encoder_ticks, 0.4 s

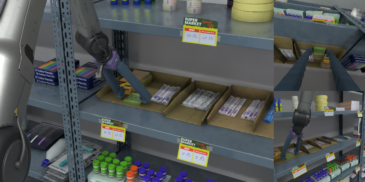R joints 29 40 111 40 -15 -28, 790 -499 962, 47 -45 -76, 69 72 0, 93. Torso joints 204. Camera -687 -117 1655, 88 -24 -41, -27 -96 -2
2379,2502,3315,2507,1882,1727,93,204

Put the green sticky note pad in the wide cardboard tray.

2358,2417,3418,2508,1862,1744,110,204
